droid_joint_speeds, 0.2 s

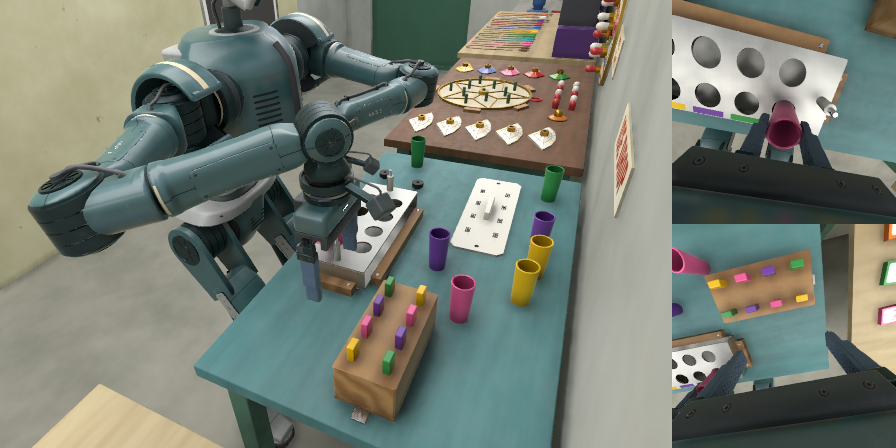R joints 90 71 -78 113 -85 101 -139, 400 -336 203, 0 1 -100, 1 -100 -1, 110. L joints 82 -3 -91 106 82 -93 108, 278 -97 102, 1 1 -100, -3 -100 -1, 41. Torso joints 371. Base. Camera 645 -785 627, -38 73 -57, 90 43 -5

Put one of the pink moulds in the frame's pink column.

[0.00, 0.00, 0.00, 0.00, 0.00, 0.00, 0.00, 0.00, -0.16, 0.00, -0.19, -0.05, -0.20, 0.14, -0.02, 0.67, 0.000, 0.000, 0.000, 0.00]
